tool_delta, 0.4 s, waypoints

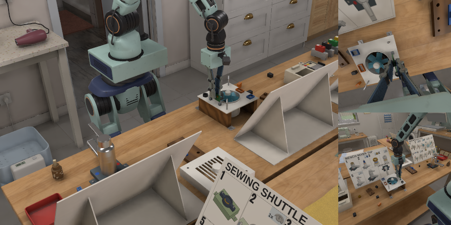R 136 804 1388, 0 100 0, -81 0 -59, 12. Base. Camera 921, -3 54 84, 100 5 0

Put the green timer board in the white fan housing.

R502500507500500500488
